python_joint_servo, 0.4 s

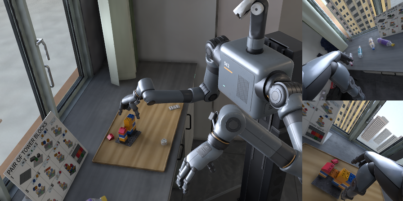R joints -7 13 4 113 -14 -81 50, 473 -431 148, 3 -1 -100, 61 -79 3, 62, tips 17 -7 123, 28 99 126, 6 44 75, -13 40 66. L joints 17 62 7 131 58 -97 36, 512 326 423, 0 0 -100, -100 0 0, 96, tips 17 13 122, 29 -106 123, 6 -107 125, -18 -107 121. Torso joints 736. Base. Camera 899 954 1240, -31 -76 -58, -91 42 -7
right.servo_j([-0.114, 0.234, 0.078, 1.977, -0.248, -1.420, 0.865])
right.gripper.move(0.062)
right.move_thumb(0.017, -0.007, 0.123)
right.move_index(0.028, 0.099, 0.126)
right.move_middle(0.006, 0.044, 0.075)
right.move_ring(-0.013, 0.040, 0.066)
left.servo_j([0.290, 1.074, 0.127, 2.285, 1.009, -1.694, 0.633])
left.gripper.move(0.096)
left.move_thumb(0.017, 0.013, 0.122)
left.move_index(0.029, -0.106, 0.123)
left.move_middle(0.006, -0.107, 0.125)
left.move_ring(-0.018, -0.107, 0.121)
torso.move(0.736)
base.move(0.000, 0.000, 0.000)

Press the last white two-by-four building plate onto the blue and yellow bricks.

right.servo_j([-0.320, 0.223, 0.087, 2.090, -0.319, -1.455, 1.084])
right.gripper.move(0.033)
right.move_thumb(0.017, 0.016, 0.108)
right.move_index(0.027, 0.085, 0.118)
right.move_ring(-0.013, 0.040, 0.067)
left.servo_j([0.294, 1.075, 0.127, 2.283, 1.011, -1.696, 0.633])
torso.move(0.734)
